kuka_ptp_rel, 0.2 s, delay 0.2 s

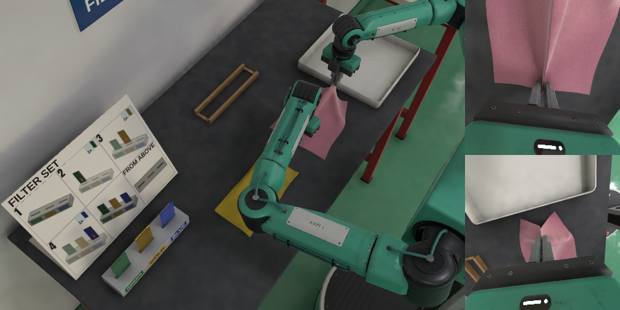R joints 100 54 -96 109 -84 90 -30, 553 -273 103, -1 -1 -100, -100 9 0, 3. L joints 78 9 -82 89 78 -95 -14, 557 -67 14, 0 0 -100, -100 5 0, 9. Torso joints 563. Base. Camera 185 780 1267, 33 -45 -83, -81 -59 0

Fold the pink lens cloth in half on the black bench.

R: PTP_REL {A1 0.06, A2 0.03, A3 0.03, A4 0.06, A5 0.03, A6 0.05, A7 0.04}
R: GRIP(5.2)
L: PTP_REL {A1 0.63, A2 0.17, A3 0.56, A4 0.17, A5 0.60, A6 -0.67, A7 -0.06}
L: GRIP(5.7)
